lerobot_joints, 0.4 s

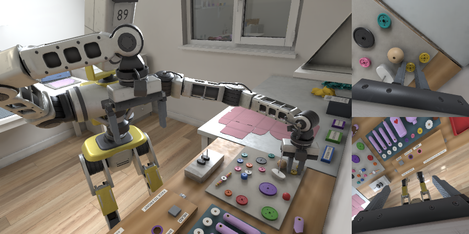R joints 129 17 -98 84 -53 98 -113, 402 -36 1106, 0 0 -100, 0 -100 0, 110. L joints 72 52 -70 50 -102 88 -54, 524 486 801, 0 0 -100, 76 65 0, 23. Torso joints 325. Base. Camera 847 -198 1369, -77 45 -45, 53 85 -6
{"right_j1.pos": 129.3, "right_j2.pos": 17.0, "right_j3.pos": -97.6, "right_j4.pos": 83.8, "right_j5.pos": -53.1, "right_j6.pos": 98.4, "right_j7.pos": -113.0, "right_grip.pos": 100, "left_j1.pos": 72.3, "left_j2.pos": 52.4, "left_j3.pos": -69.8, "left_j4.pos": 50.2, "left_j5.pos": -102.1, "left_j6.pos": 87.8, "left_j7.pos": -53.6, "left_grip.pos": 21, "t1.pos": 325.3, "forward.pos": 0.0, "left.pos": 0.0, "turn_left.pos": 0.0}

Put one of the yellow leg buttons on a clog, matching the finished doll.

{"right_j1.pos": 129.4, "right_j2.pos": 17.1, "right_j3.pos": -97.6, "right_j4.pos": 83.9, "right_j5.pos": -53.1, "right_j6.pos": 98.4, "right_j7.pos": -113.0, "right_grip.pos": 100, "left_j1.pos": 75.4, "left_j2.pos": 55.7, "left_j3.pos": -69.1, "left_j4.pos": 57.4, "left_j5.pos": -101.6, "left_j6.pos": 93.0, "left_j7.pos": -50.8, "left_grip.pos": 0, "t1.pos": 325.3, "forward.pos": -0.2, "left.pos": 0.0, "turn_left.pos": 0.0}
